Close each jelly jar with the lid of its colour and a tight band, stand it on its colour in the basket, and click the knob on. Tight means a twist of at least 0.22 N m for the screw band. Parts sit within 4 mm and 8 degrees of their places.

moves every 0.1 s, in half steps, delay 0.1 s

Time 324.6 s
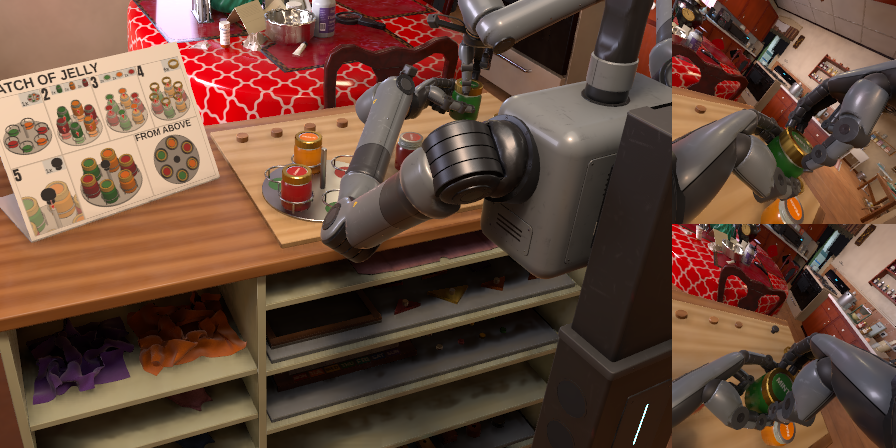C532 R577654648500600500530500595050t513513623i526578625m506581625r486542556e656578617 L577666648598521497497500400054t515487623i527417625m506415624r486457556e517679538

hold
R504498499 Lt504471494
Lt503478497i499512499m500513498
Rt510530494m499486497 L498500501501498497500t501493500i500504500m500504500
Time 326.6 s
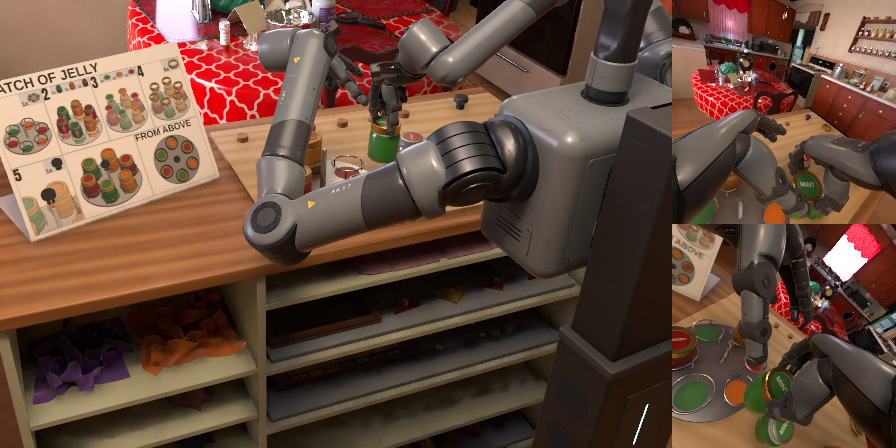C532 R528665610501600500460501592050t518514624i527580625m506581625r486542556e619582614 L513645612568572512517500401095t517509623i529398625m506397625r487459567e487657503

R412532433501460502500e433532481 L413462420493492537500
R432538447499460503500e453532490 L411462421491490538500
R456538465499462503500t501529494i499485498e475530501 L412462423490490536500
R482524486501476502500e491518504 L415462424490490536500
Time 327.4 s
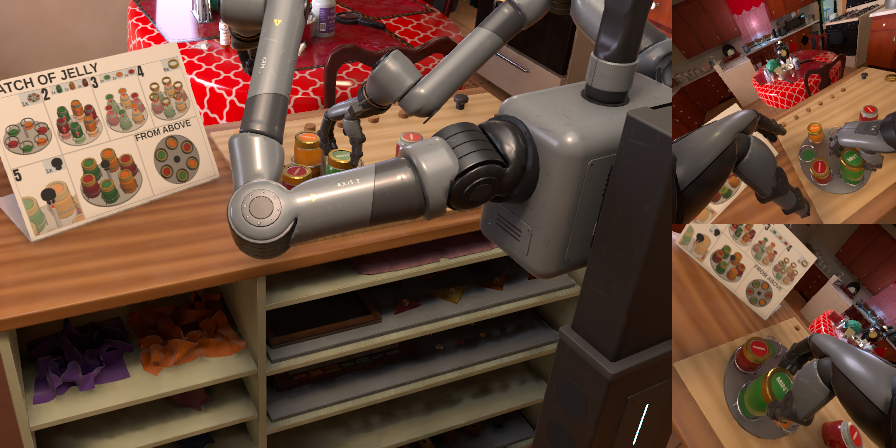C532 R512674598501600501432500574050t517514624i526579625m506581625r486542556e607590612 L477631581520598507532501405095t517509623i529398625m506397625r487459567e484639482

L491496493497498508500
hold
R500498500
hold
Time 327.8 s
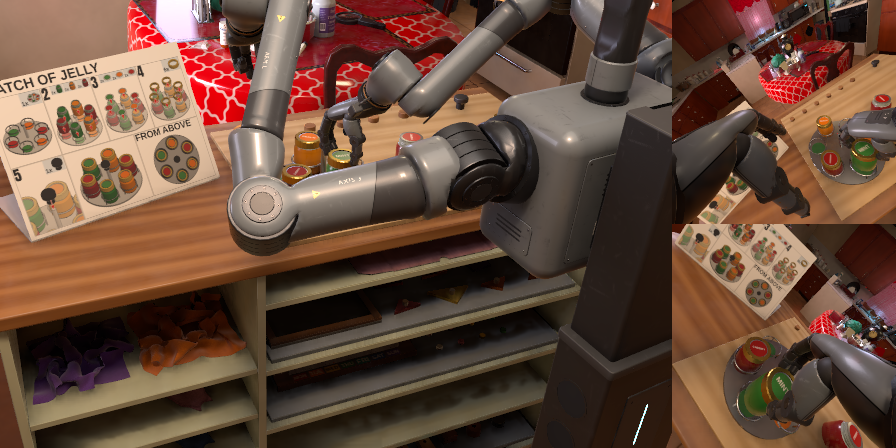C532 R512674598501600500432500574050t516514624i526579625m506581625r486542556e607590612 L475631580517598506533500406095t517509623i529398625m506397625r487459567e484638482

hold
hold
R498522501
R497544499498498501500
R499546498
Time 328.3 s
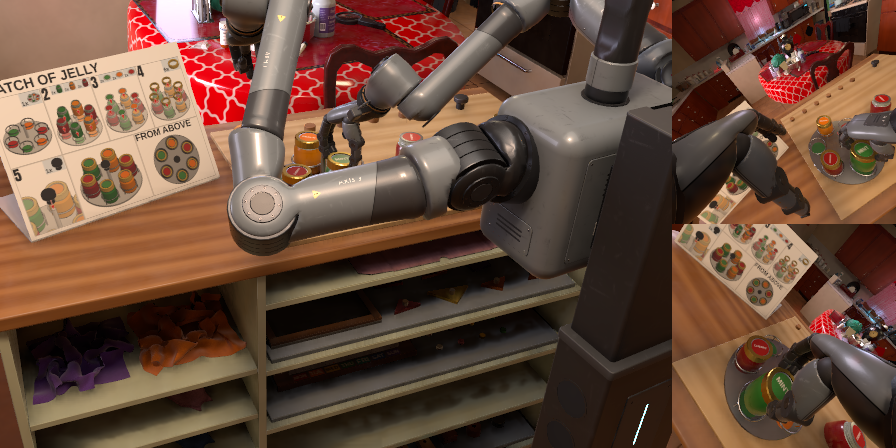C532 R512679598500600500432501573050t516514624i526579625m506581625r486542556e606593612 L475631580517598506533500406095t517509623i529398625m506397625r487459567e484638482

R500534500e489516500
R501524497e490510497
R499512498501500502500e495504498
Re497502499
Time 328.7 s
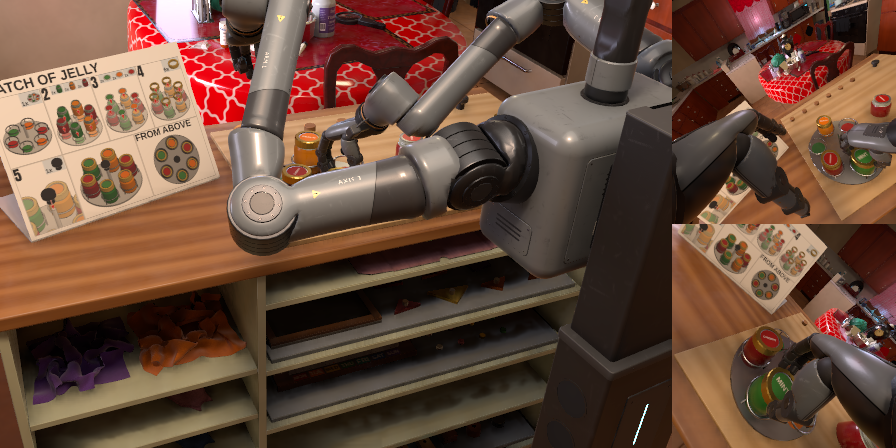C532 R511685598500600500432500573050t516514624i526579625m506581625r486542556e604596612 L475631580517598506533500406095t517509623i529398625m506397625r487459567e484638482

hold
hold
R503502501500502500500t502522496i500489499m499489498
Rt501508500i500496500m500496500
R502502499t500499500i500501500m500501500
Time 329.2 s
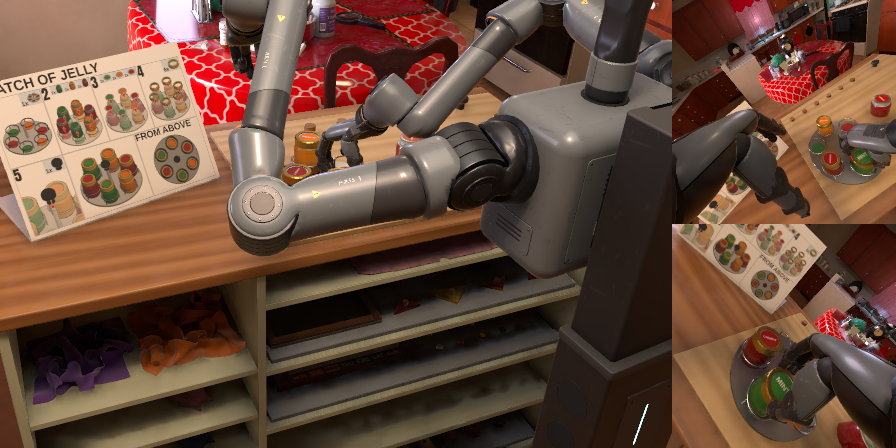C532 R511685598500600500433500574050t516514624i527580625m506581625r486542556e604596612 L475631580517598506533500406095t517509623i529398625m506397625r487459567e484638482

R503498501t500499500i500501500m500501500
R513474506500490500500t500499500i500502500m500502500
R532448516500476500500t500498500i500502500m500502500
R567454534500456500500t500494500i500505500m500505500r500499502
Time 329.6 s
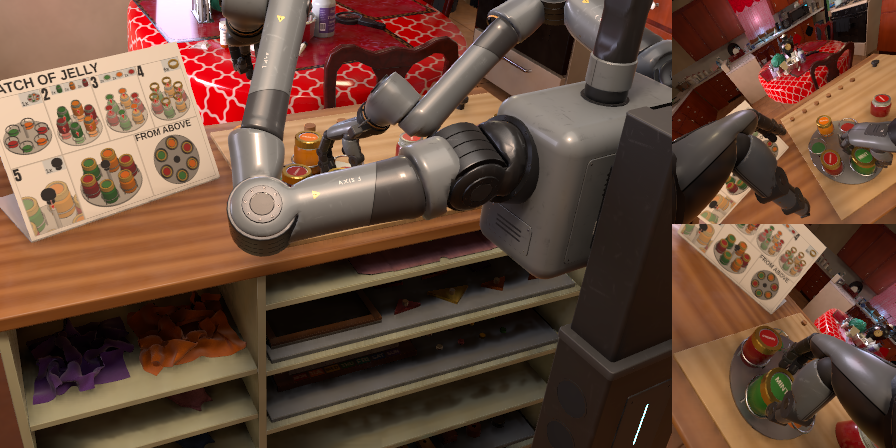C532 R513681599500600500429500570055t516511624i527582625m506583625r486542556e610592615 L475631580517598506533500406095t517509623i529398625m506397625r487459567e484638482

R599476550499438498500t500490500i501510500m500510500r500499505e635472550
R615492558499430498500t500487500i501514500m500514500r500499505e648478539
R610496556499432498500t501486500i502516500m500516500r500499506e636476518
R585498542497446499500t501489499i501510499m500510499r500499505e594474498
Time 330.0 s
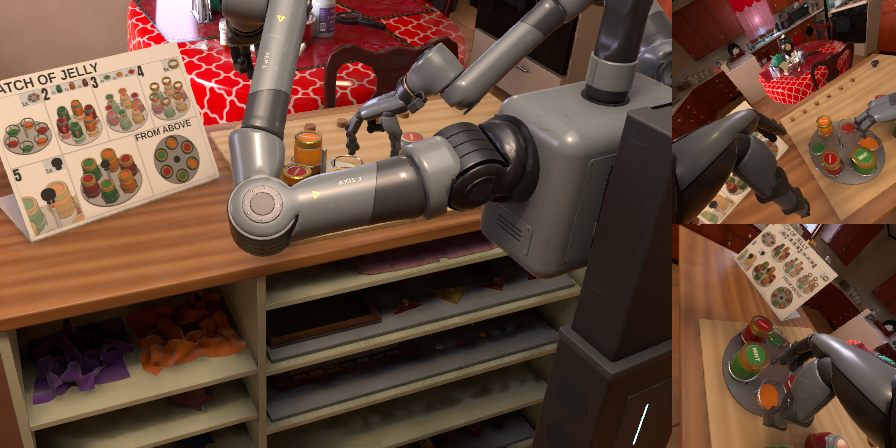C532 R534676610500600501405500531080t516499624i528595625m506596625r487541561e640587623 L475631580517598506533500406095t517509623i529398625m506397625r487459567e484638482

R558500527497462499500i500504500m500504499r500499504e554468485
R547500522499468498500t500499500
R545500523501470497500r500500501e514454471
R545498528502474499500r500500501e515466479
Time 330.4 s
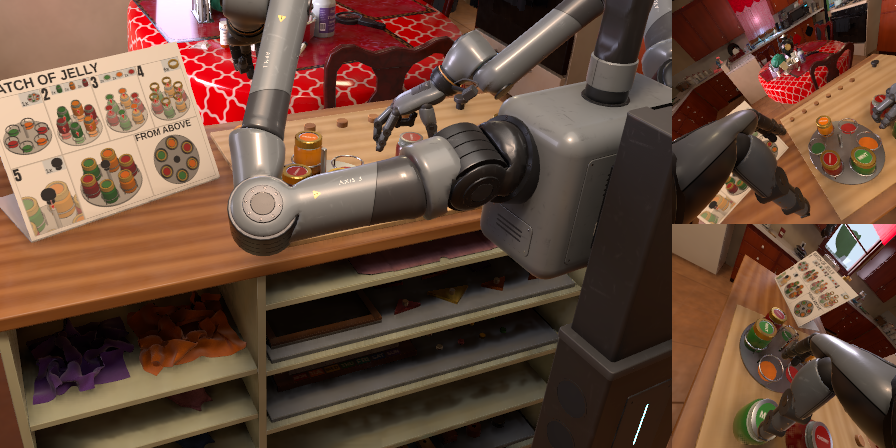C532 R547676616500600500400500501095t517491623i529602625m506602625r487540566e649579618 L475631580517598506533500406095t517509623i529398625m506397625r487459567e484638482

R544500526500474500500e540508504
R545502523499472498500e563552525
R549502522499470498500e573572527
R548502524501470497500e566570521
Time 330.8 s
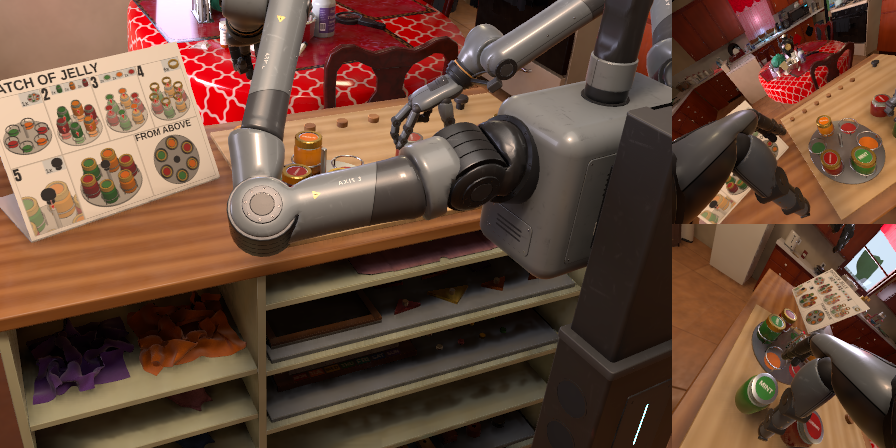C532 R557676621499600500402499481094t517492623i529602625m506602625r487540567e661587621 L475631580517598506533500406095t517509623i529398625m506397625r487459567e484638482

R562502532501462497500e566576515
R586502546501446497500e567574506
R608504552499434498500e555556498
R614504556499428496500e535532495
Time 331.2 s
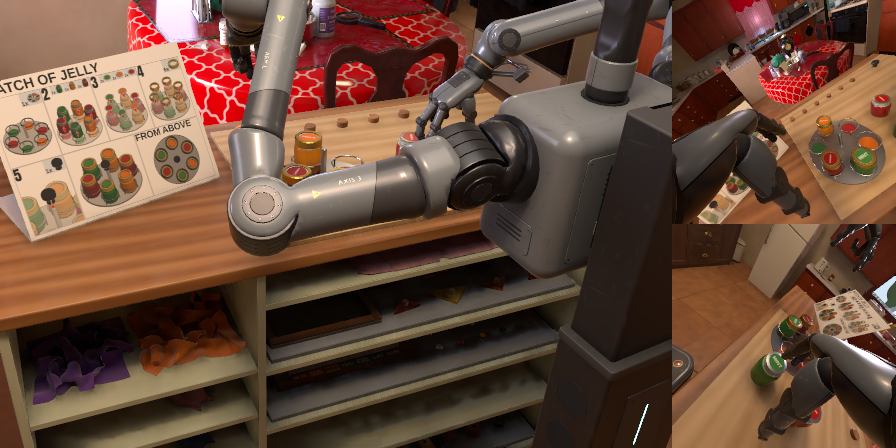C532 R573676629500600501414500448094t517492623i529602625m506602625r487540567e675601623 L475631580517598506533500406095t517509623i529398625m506397625r487459567e484638482

R612506557499428496500e520522496
R612508555499428496500e509520501
R612512555499428496500e503516503
R612514557500428496500e498514505
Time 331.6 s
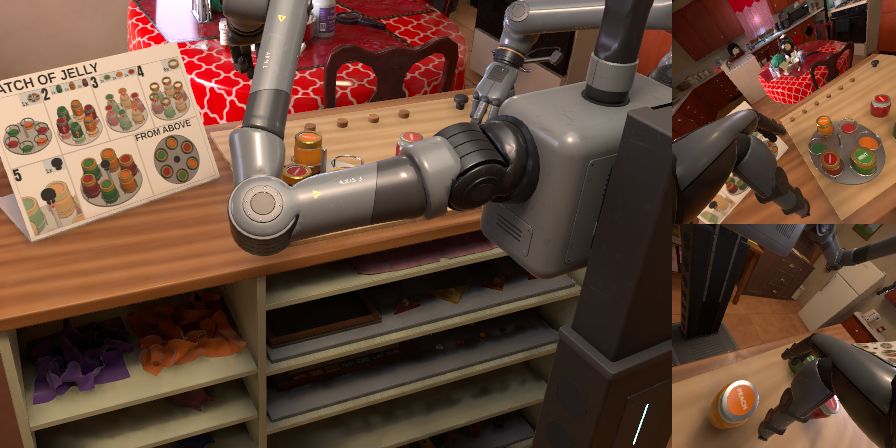C532 R594677640499600500448500415094t517492623i529602625m506602625r487540567e678605622 L475631580517598506533500406095t517509623i529398625m506397625r487459567e484638482

R612520557500430496500e498516505
R612526555500430496500e495510504
R606534553500428496500e493508505
R601546551502428495500e496516506
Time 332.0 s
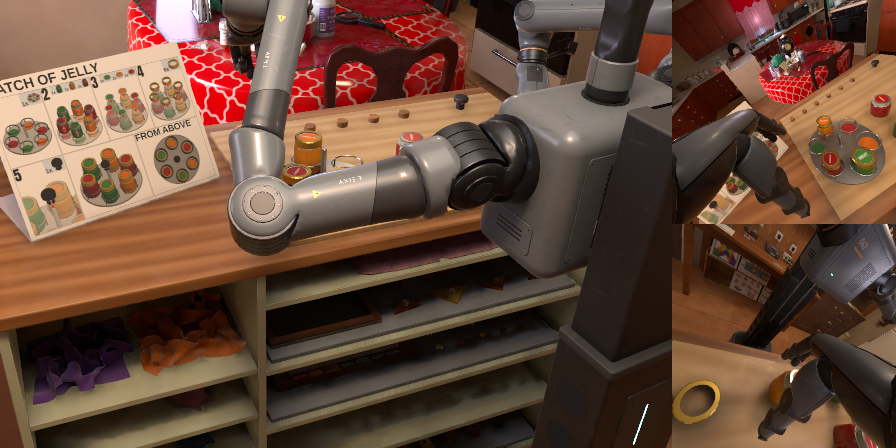C532 R621682653498600500505500400094t517492623i529602625m506602625r487540567e678608623 L475631580517598506533500406095t517509623i529398625m506397625r487459567e484638482

R582558541502428495500e494520507
R553562526502428495500
R527550515503442497500
R511524506501470497500
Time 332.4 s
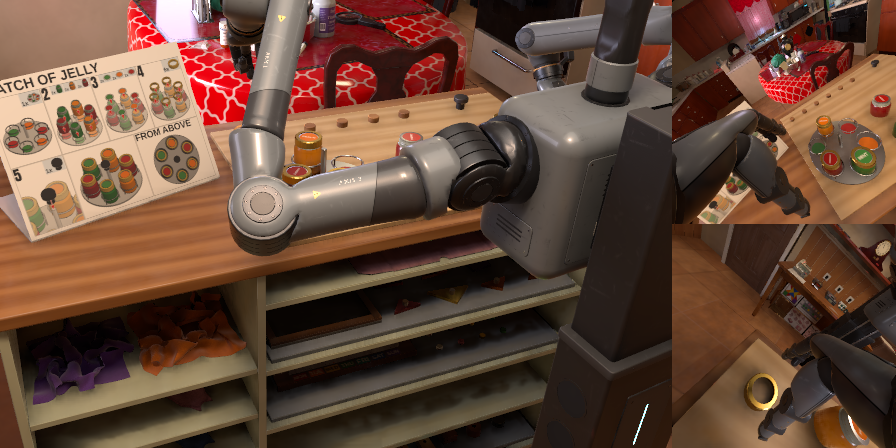C532 R636693660499600499550500413094t517492623i529602625m506602625r487540567e678611624 L475631580517598506533500406095t517509623i529398625m506397625r487459567e484638482

R503506501
hold
hold
hold
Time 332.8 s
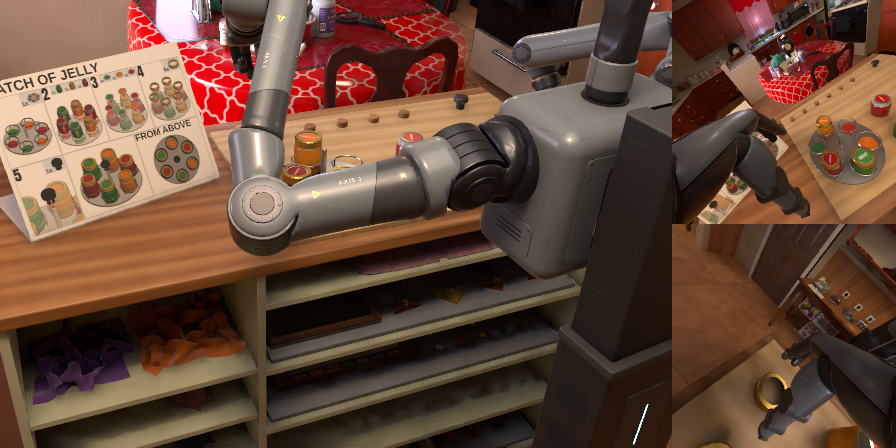C532 R637696661500600500561500421094t517492623i529602625m506602625r487540567e677613624 L475631580517598506533500406095t517509623i529398625m506397625r487459567e484638482

hold
hold
R497518499t500506500i500496500m500495500
R496534500t500511500i499491500m500489500
R498532501t500512500i499490499m500488500
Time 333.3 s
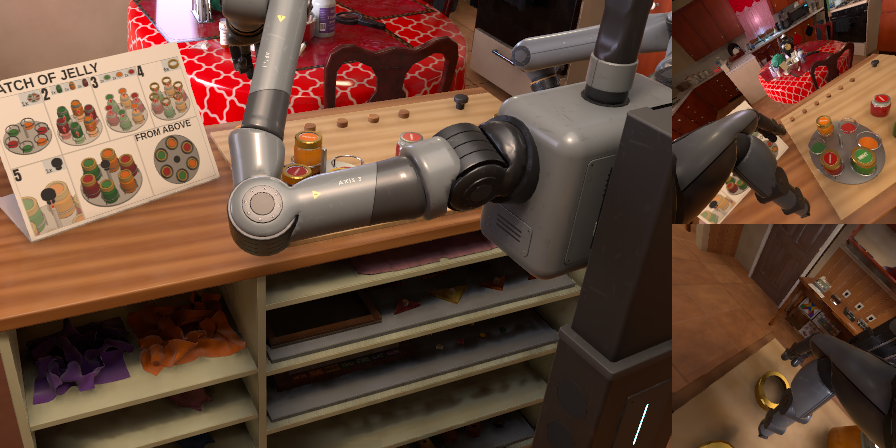C532 R637699661500600500561500421087t517496624i528598625m506600625r487540567e677613625 L475631580517598506533500406095t517509623i529398625m506397625r487459567e484638482

R500520500t500510500i499491499m500488500
R500510500t500512500i499490500m500488500
Rt500513500i499488500m500488500
Rt500511500i499488500m500488500
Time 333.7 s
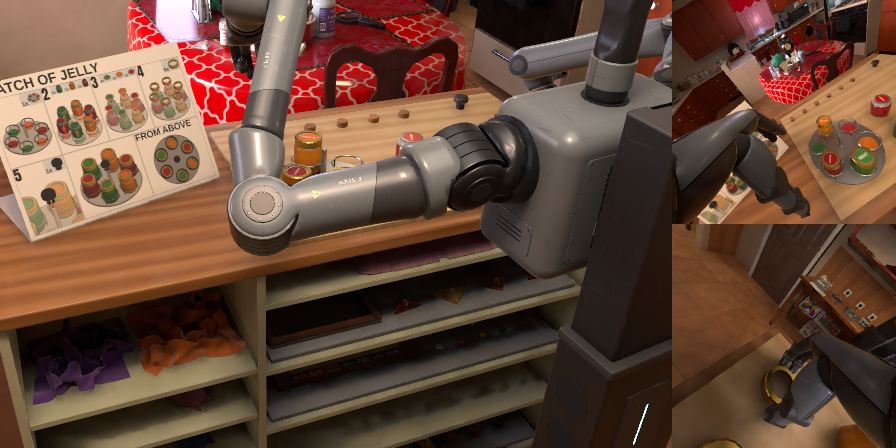C532 R637702661500600500561500421055t517512624i527583625m506582625r487540567e675616626 L475631580517598506533500406095t517509623i529398625m506397625r487459567e484638482

Rt500499500i500497500m500499500
Rt501510499i500498500m500497499r500500499
Rt502523496i500493499m500492497r500500497
R499494498502498499500t502531494i499488499m500488497
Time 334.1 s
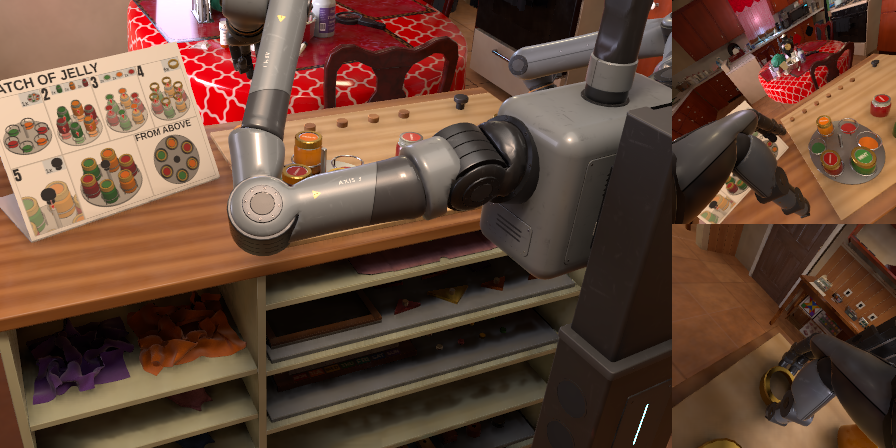C532 R637702661500600500561500421052t517513624i527582625m506581625r487540566e675616626 L475631580517598506533500406095t517509623i529398625m506397625r487459567e484638482

R493466494502488499500t502528495m500487497r500500497
R482436488500476500500t502529494i499483498m500484497r500500497
R458422475500468500500r500500497e497466497
R435422461500462500500m500484496r500500497e487462499
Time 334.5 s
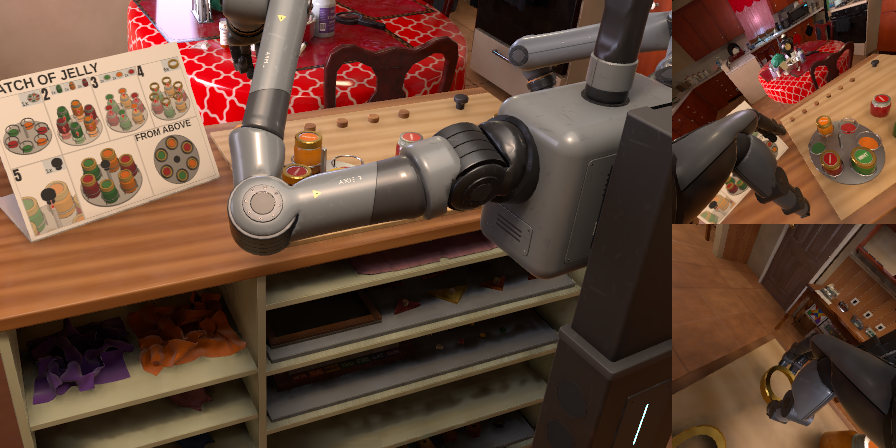C532 R634693659500600501570500429051t516514624i527582625m506581625r487540562e677613624 L475631580517598506533500406095t517509623i529398625m506397625r487459567e484638482

R421428451500460500500
R416436449497460499500r500501497
R413444448497460499500
R416454449500460500500
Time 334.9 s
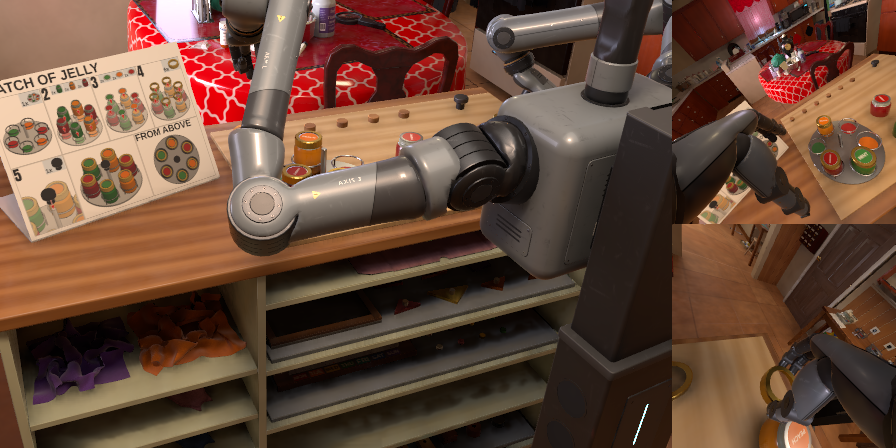C532 R614676647500600500590500457051t516514624i527581625m506580625r487541558e669606626 L475631580517598506533500406095t517509623i529398625m506397625r487459567e484638482

R429472457500460500500t504530493r500501499e450478509
R449488468498462501500e454468503
R472498483498476501500
Rr500501499
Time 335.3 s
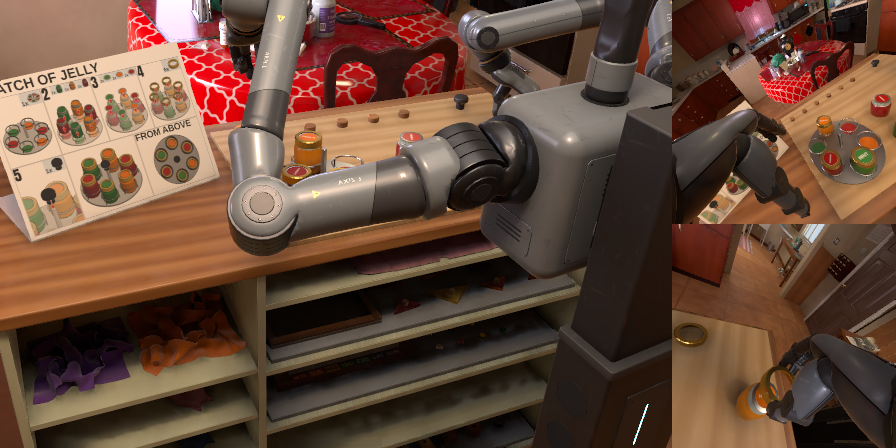C532 R602672640500600500598500481051t517514624i527581625m506580625r487542557e660601627 L475631580517598506533500406095t517509623i529398625m506397625r487459567e484638482

hold
hold
hold
hold
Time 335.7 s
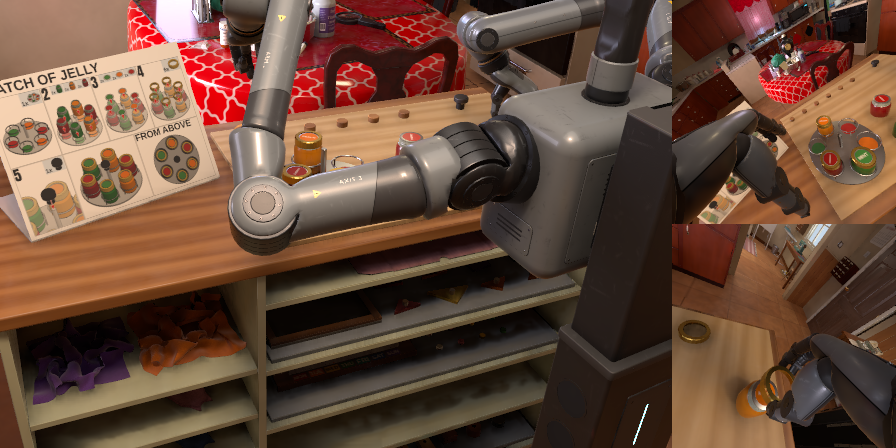C532 R603673640500600500598500481051t517514624i527581625m506580625r486543556e660601627 L475631580517598506533500406095t517509623i529398625m506397625r487459567e484638482

hold
hold
hold
R502524499
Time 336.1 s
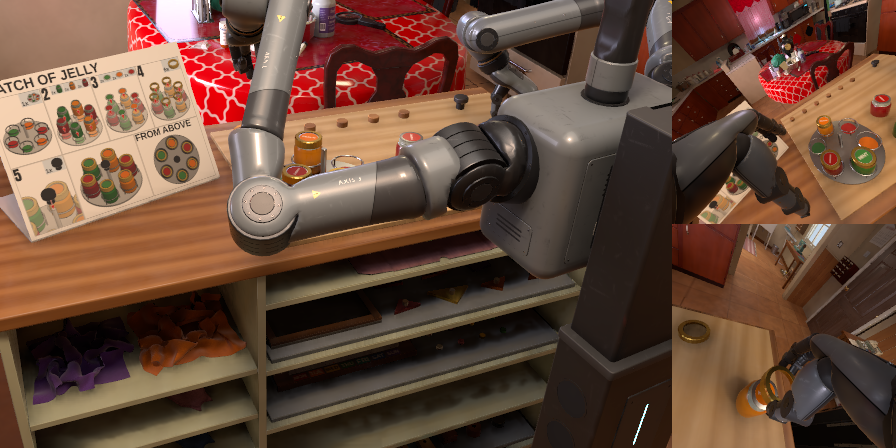C532 R603673640500600500598500481051t517514624i527581625m506580625r486543556e660601627 L475631580517598506533500406095t517509623i529398625m506397625r487459567e484638482

R502548499
R502550499
R500540500
R502526499
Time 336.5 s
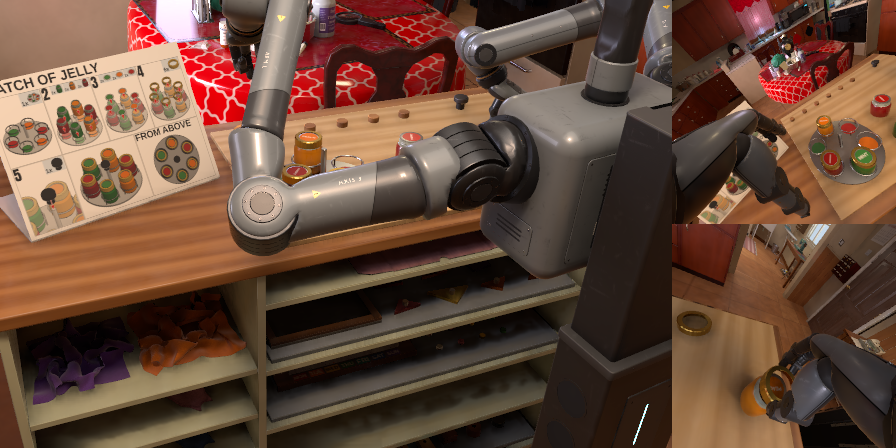C532 R603683640500600500598500481051t517514624i527581625m506580625r486543556e659605629 L475631580517598506533500406095t517509623i529398625m506397625r487459567e484638482

R502514499
R500506500
R500502500
hold
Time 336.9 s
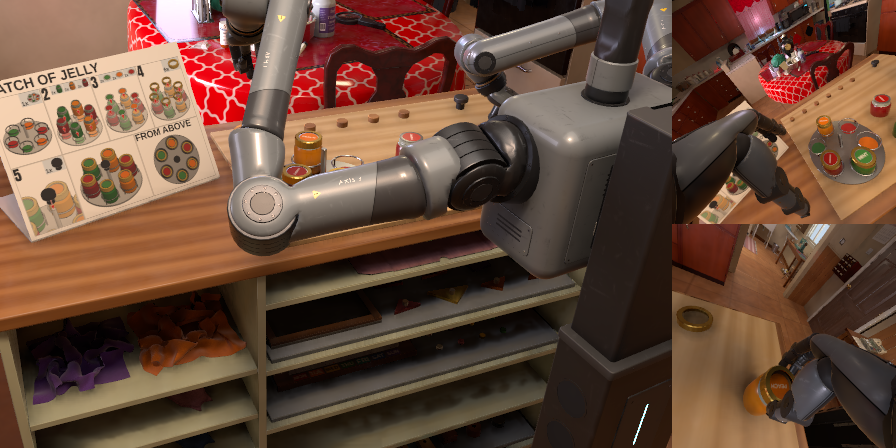C532 R603685640500600500598500481051t517514624i527581625m506580625r486543556e659606629 L475631580517598506533500406095t517509623i529398625m506397625r487459567e484638482

hold
R500506500500516500500
R500510500500534500500e496504501
R501508502500562500500e496502501
R501506502500586500500e506502500
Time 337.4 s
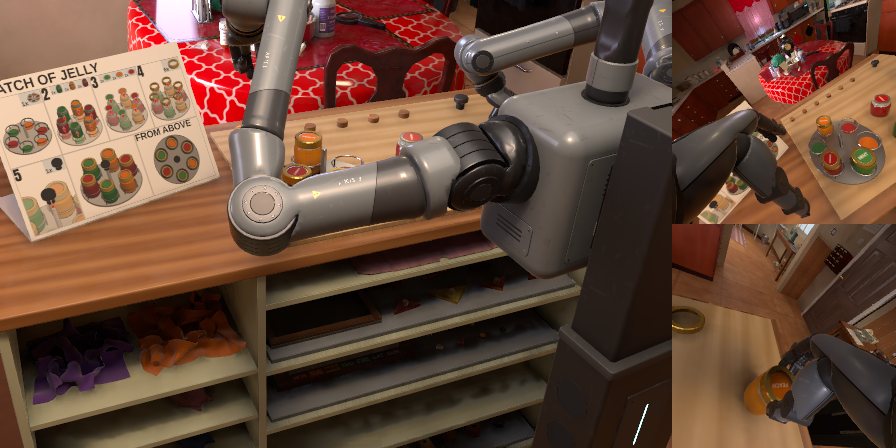C532 R603686640500600500593500464051t517514624i527581625m506580624r486543556e658607629 L475631580517598506533500406095t517509623i529398625m506397625r487459567e484638482

R501506502501596502500
R501506502501600502500
R503506503499600503500e539500491
R503506503499598503500
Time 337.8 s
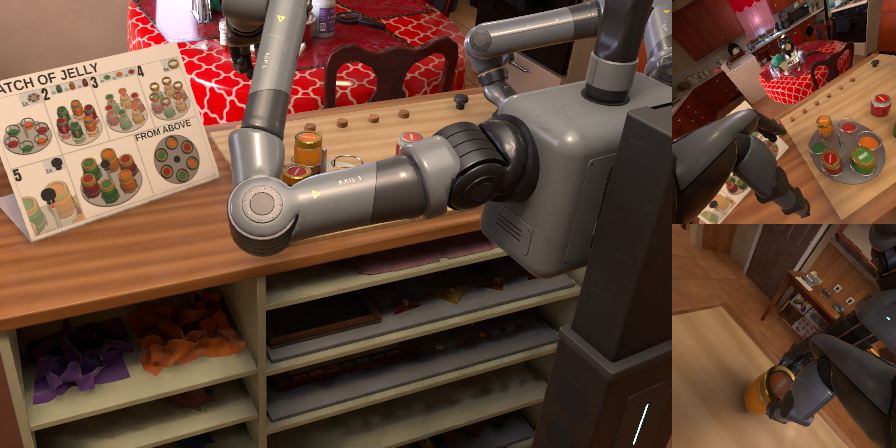C532 R603686640501600501546500411051t517513623i527581625m506580624r486543556e664607628 L475631580517598506533500406095t517509623i529398625m506397625r487459567e484638482

R503506501501598502500
R503506501501598502500e563492475
R503506501501600502500
R503506501501600502500
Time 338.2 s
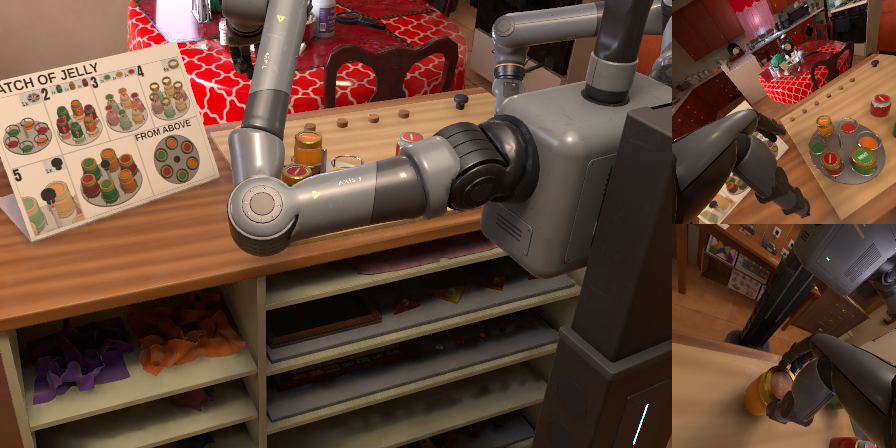C532 R603686640501600500474500403051t517513623i527581625m506580624r486543556e677606623 L475631580517598506533500406095t517509623i529398625m506397625r487459567e484638482

R503506501501600502500e571482455
R503504501501598502500
R503504501501598502500
R504506500503596501500
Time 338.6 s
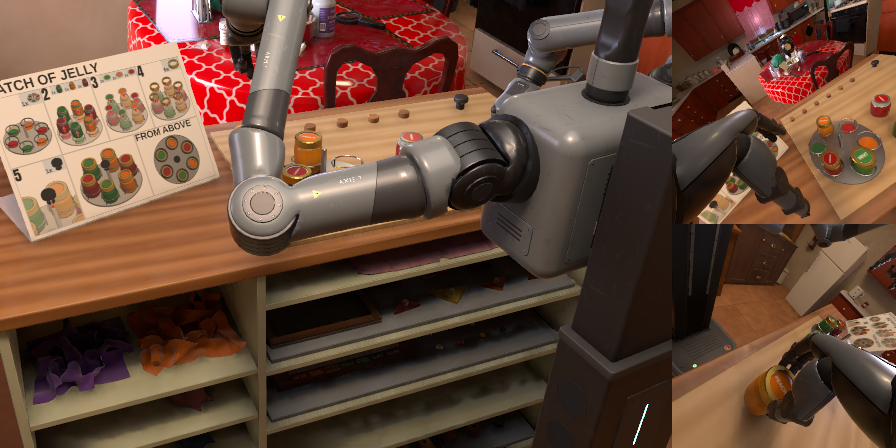C532 R603686640501600500415501447051t517513623i527581625m506580624r486543556e692602613 L475631580517598506533500406095t517509623i529398625m506397625r487459567e484638482

R503504501503584501500
R502504499501572502500
R502504499501566502500
R501504497500562500500
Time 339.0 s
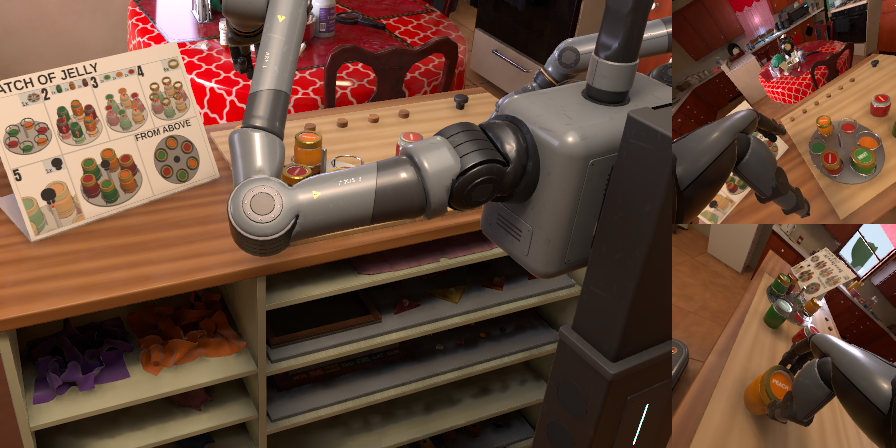C532 R603686641501600500400501505051t517513623i527581625m506580624r486543556e700602604 L475631580517598506533500406095t517509623i529398625m506397625r487459567e484638482

R500504496500560500500
R499504496501560502500
R499504496501542502500
R499504498501518502500
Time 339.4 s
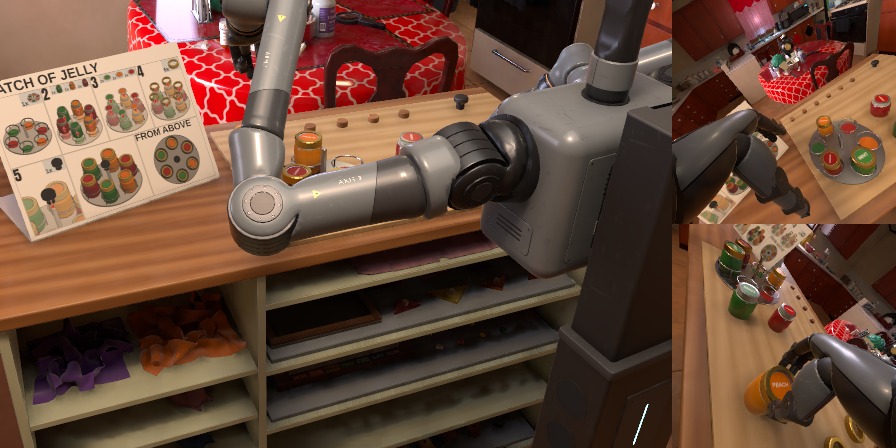C532 R603686640500600499410501544051t517513623i527581625m506580624r486543556e703603601 L475631580517598506533500406095t517509623i529398625m506397625r487459567e484637482

hold
hold
hold
L501500502
L507500508499504503500
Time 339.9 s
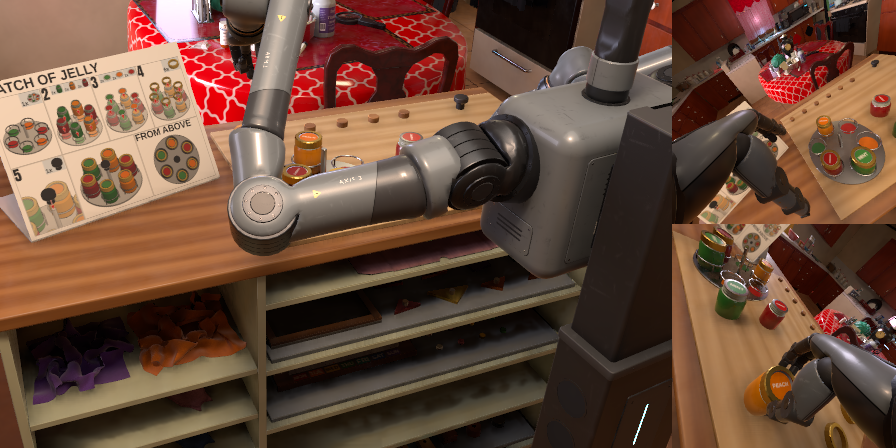C532 R603686640500600500414500551051t517513623i527581625m506580624r486543556e703604601 L475631580517598506533500406095t517509623i529398625m506397625r487459567e484637482

L518498519497508503500
L527496526498510505500e493466509
L534498532496514506500e493452505
L538500532496516506500e494448507
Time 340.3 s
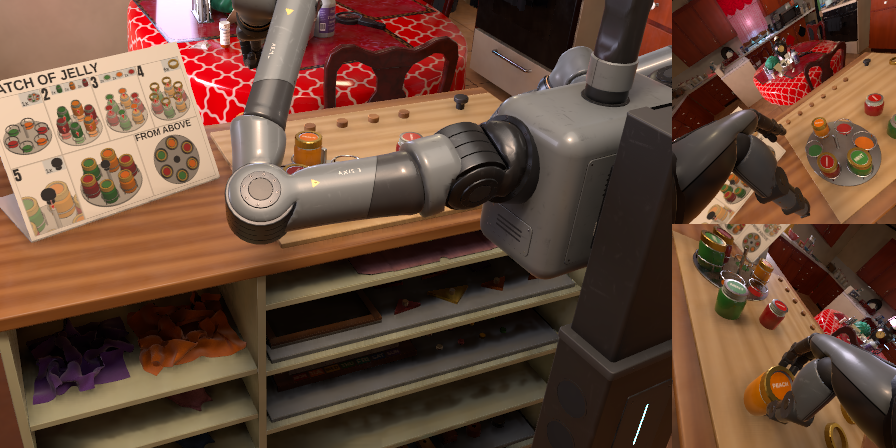C532 R603686640500600500414500551051t517513623i527581625m506580624r486543556e703604601 L481631585513599502525499403095t517509623i529398625m506397625r487459567e483631483

Re496494501 L536500533496516506500e497442508
L532504528494514507500e500434506
L525506520494510507500e506430498
L513508510495506504500e512432487
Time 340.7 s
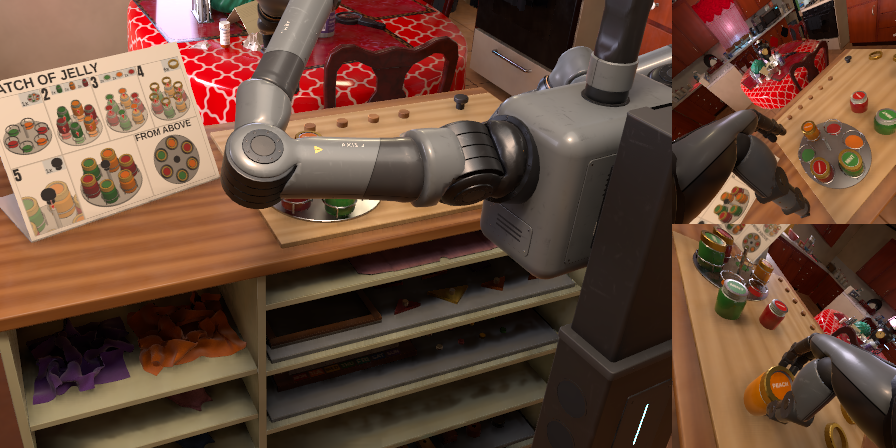C532 R603686640500600500414500551051t517513623i527581625m506580624r486543556e703603601 L488631590508600496515495401095t517509623i529398625m506397625r487459567e483617485

L500508500496500501500e519430478
L488506492499496498500e525434471
L478502483501492497500e529442465
L470500477503488497500e530452462
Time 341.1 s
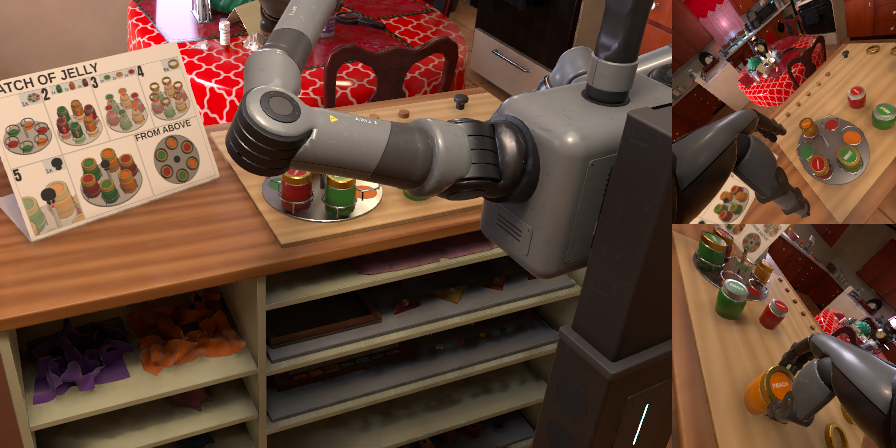C532 R603686640500600500414500551051t517513623i527581625m506580624r486543556e703603601 L486633588508600495518493402095t517509623i529398625m506397625r487459567e487603479

L466498474506486493500
L466496473508486493500
L468496472508486493500e527482464
L473496476508488493500
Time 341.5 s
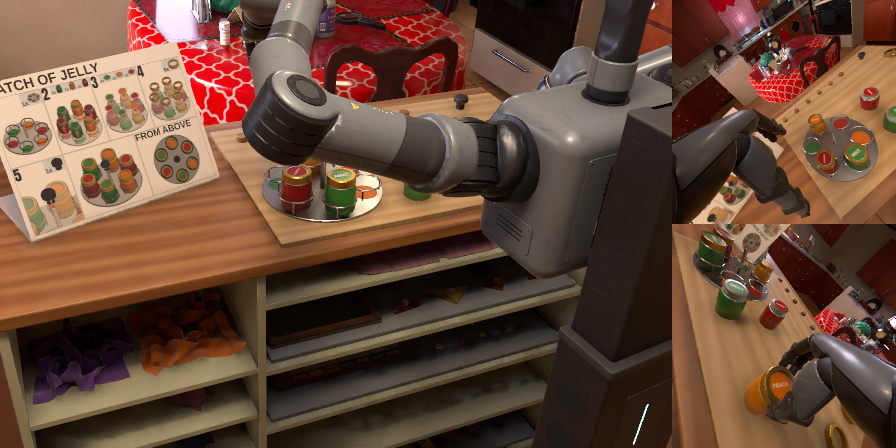C532 R603686640500600500414500551051t517513623i527581625m506580624r486543556e703603601 L479632582514599501528497404095t517509623i529398625m506397625r487459567e494596471

L480494482507490495500
L484500487503492497500
hold
hold
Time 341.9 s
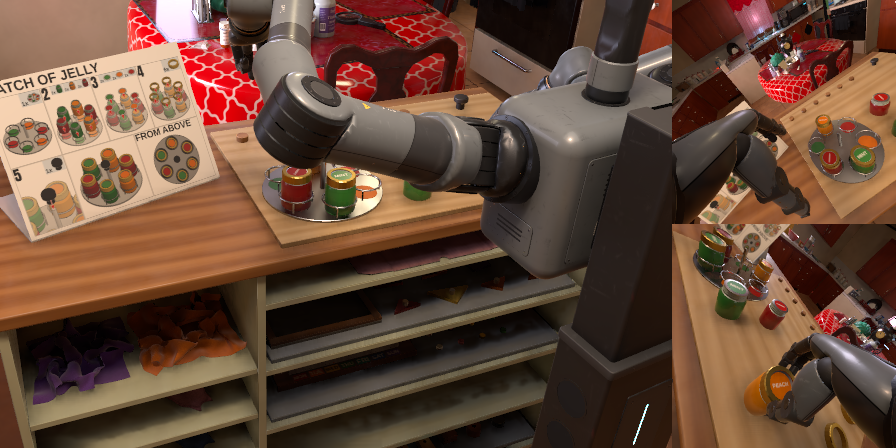C532 R603686640500600500414500551051t517513623i527581625m506580624r486543556e703603601 L476631579516599505533500406095t517509623i529398625m506397625r487459567e497595467

L498500501502500499500
hold
L500500500500500500500
hold
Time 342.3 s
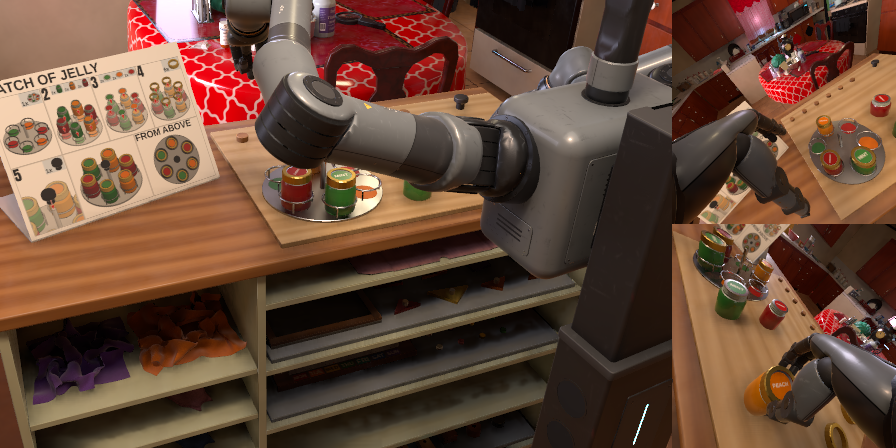C532 R603686640500600500414500551051t517513623i527581625m506580624r486543556e703603601 L475631579516598506533500406095t517509623i529398625m506397625r487459567e497595467

hold
Rt505530494i499485498m500486497 L500502504
hold
hold
hold
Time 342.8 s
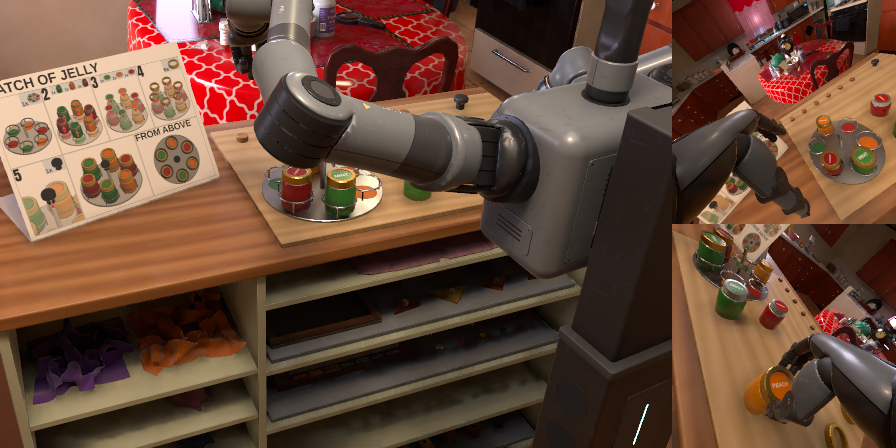C532 R603686640500600500414500551051t517513623i527581625m506579624r486543556e703603601 L475631580516598506533500406095t517509623i529398625m506397625r487459567e497595467

R494480502499476498500 L520508518504504488500
R490458506501454497500 L540518536508508476500
R478446511502442499500 L548522546507508474500
R472446511500438500500 L552522546508508476500
